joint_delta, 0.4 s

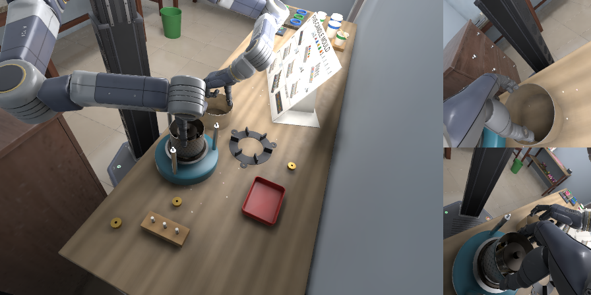R joints 15 76 -80 68 110 -96 -92, 426 -5 147, 0 0 -100, -84 54 0, 93, tips 16 -5 124, 21 104 125, 4 103 125, -13 99 122, -28 97 106. L joints 59 68 -95 103 105 -95 -96, 308 177 102, -1 0 -100, 79 61 -1, 86, tips 15 3 124, 23 -98 125, 6 -98 125, -10 -40 66, -21 -39 60. Torso joints 588. Base. Camera 847 -221 649, -48 41 -77, 55 83 10

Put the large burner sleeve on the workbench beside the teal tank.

R497566544509551451550485t500533500i499482504m501487500r500497501l500502499 L500546574536565495604487t500497500i501508500m500509500r500500499l501500500 B500500500
